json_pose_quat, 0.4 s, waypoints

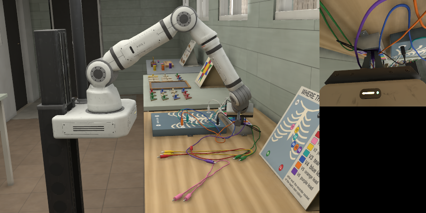R 644 120 865, 10 73 -67, -99 14 0, 10. Base. Camera 410 -1461 1312, -8 97 -23, 100 7 -3
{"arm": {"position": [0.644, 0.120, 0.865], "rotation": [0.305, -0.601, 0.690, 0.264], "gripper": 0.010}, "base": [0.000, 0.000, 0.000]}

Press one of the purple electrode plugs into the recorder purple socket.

{"arm": {"position": [0.645, 0.122, 0.862], "rotation": [0.280, -0.610, 0.700, 0.242], "gripper": 0.000}}
